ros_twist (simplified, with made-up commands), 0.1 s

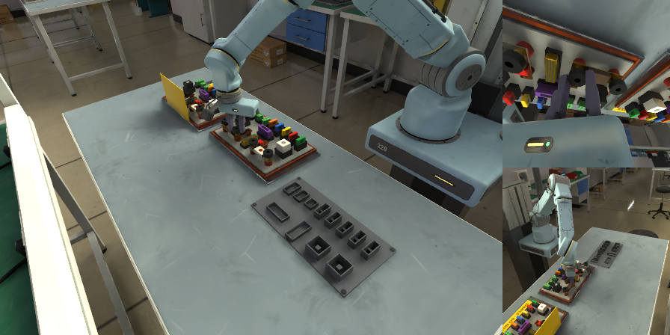R 513 -324 64, 0 0 -100, 52 -85 0, 24. Base. Camera 871 320 533, -41 -64 -65, -81 58 -6

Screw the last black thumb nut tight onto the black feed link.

twist: {linear: {x: -0.016, y: -0.005, z: 0.000}, angular: {x: 0.02, y: 0.04, z: -1.58}}
gripper: {position: 0.000}
cmd_vel: {linear: {x: 0.000, y: 0.000}, angular: {z: 0.00}}
